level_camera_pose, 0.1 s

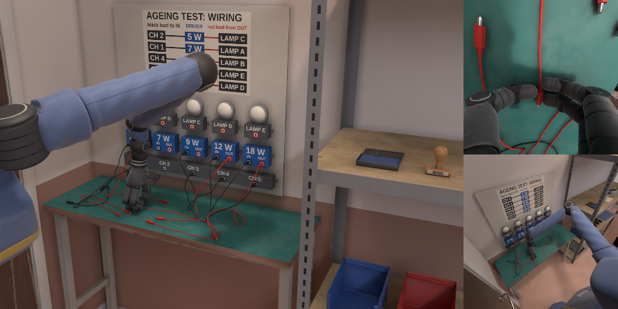R -369 815 1770, -9 100 0, -35 -3 -94, 6, tips 0 -17 158, 15 10 159, -15 14 160. Base. Camera 817, 0 32 95, 100 0 0
R408704693491600500465497406006t500500500i500500500m500500500 B500500500

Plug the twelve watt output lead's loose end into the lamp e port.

R408704693491600500465497406007t500498501i500497502
